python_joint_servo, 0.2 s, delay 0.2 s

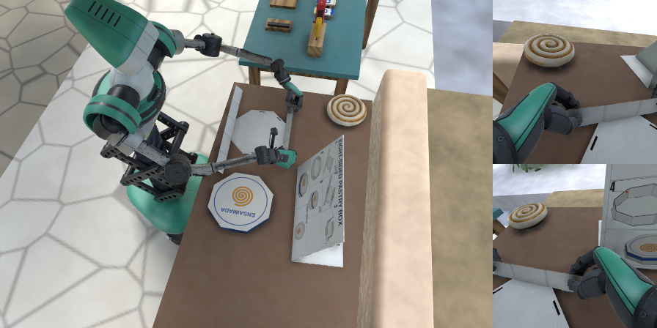R joints 55 10 -39 58 53 -53 37, 659 13 41, -14 66 -74, 98 0 -19, 0, tips 15 38 123, 23 55 125, 6 51 124, -10 40 64, -21 39 58. L joints 51 44 -43 68 83 -48 27, 641 247 37, -4 -67 -74, -97 -16 19, 1, tips 15 -38 124, 23 -55 125, 6 -53 124, -10 -40 66, -22 -39 59. Torso joints 238. Base. Camera 764 -890 1405, -16 50 -85, 97 24 -5
right.servo_j([0.961, 0.173, -0.673, 1.010, 0.933, -0.923, 0.648])
right.gripper.move(0.000)
right.move_thumb(0.015, 0.038, 0.123)
right.move_index(0.023, 0.055, 0.125)
right.move_middle(0.006, 0.051, 0.124)
right.move_ring(-0.010, 0.040, 0.064)
right.move_little(-0.021, 0.039, 0.058)
left.servo_j([0.883, 0.764, -0.742, 1.179, 1.443, -0.845, 0.473])
left.gripper.move(0.001)
left.move_thumb(0.015, -0.038, 0.124)
left.move_index(0.023, -0.055, 0.125)
left.move_middle(0.006, -0.053, 0.124)
left.move_ring(-0.010, -0.040, 0.066)
left.move_little(-0.022, -0.039, 0.059)
torso.move(0.238)
base.move(0.000, 0.000, 0.000)

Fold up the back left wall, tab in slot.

right.servo_j([0.840, 0.225, -0.720, 1.327, 0.529, -1.000, 1.188])
right.move_thumb(0.017, 0.050, 0.119)
right.move_index(0.022, 0.047, 0.122)
right.move_middle(0.006, 0.045, 0.121)
right.move_ring(-0.010, 0.040, 0.060)
right.move_little(-0.020, 0.039, 0.054)
left.servo_j([0.785, 0.899, -0.787, 1.524, 0.999, -0.771, 1.163])
left.gripper.move(0.000)
left.move_thumb(0.016, -0.052, 0.118)
left.move_index(0.022, -0.048, 0.123)
left.move_middle(0.006, -0.046, 0.121)
left.move_ring(-0.010, -0.040, 0.061)
left.move_little(-0.020, -0.040, 0.054)
